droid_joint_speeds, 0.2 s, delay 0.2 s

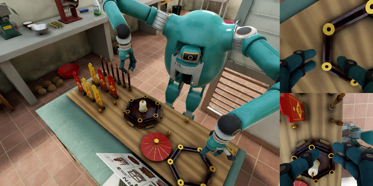R joints 123 85 -108 123 -69 76 63, 366 -269 238, -6 1 -100, -99 16 6, 22, tips 0 -20 145, 12 19 147, -12 19 147. L joints 84 60 -82 79 -87 75 -3, 541 283 82, -1 0 -100, 77 -63 -1, 36, tips 0 27 145, 12 -26 147, -12 -26 147. Torso joints 474. Base. Camera 960 189 776, -60 -39 -70, -52 85 -2

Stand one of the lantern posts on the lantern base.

[-0.08, 0.24, -0.04, 0.15, -0.13, 0.00, -0.08, 0.83, 0.000, 0.000, 0.000, 0.000, 0.000, 0.000, 0.000, 0.000, 0.000, 0.00, 0.00, 0.00, -0.01, 0.00, 0.00, 0.00, 0.72, 0.000, 0.000, 0.000, 0.000, 0.000, 0.000, 0.000, 0.000, 0.000, 0.000, 0.000, 0.000, 0.00]
